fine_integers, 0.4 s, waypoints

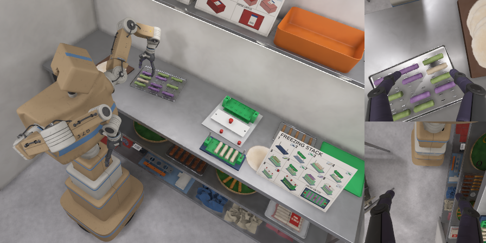R 282 -33 242, 0 0 -100, 0 100 0, 126, tips 0 -74 146, 0 74 147. L -38 633 143, -4 -28 -96, -98 19 -1, 104, tips 0 60 146, 0 -60 146. Base. Camera 841 -525 1414, -27 57 -78, 85 53 9
28176,-3307,24183,-9,-31393,16,12610,0,-7439,14612,0,7365,14673,-3812,63349,14269,18608,-22494,2792,10380,0,6042,14606,0,-5999,14640,0,0,0

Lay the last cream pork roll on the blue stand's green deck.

28213,-3230,24171,-11,-31397,47,12610,0,-7436,14613,0,7360,14675,-7817,65090,7756,21734,-19055,3787,10417,0,6084,14596,0,-6020,14618,-10,2,3
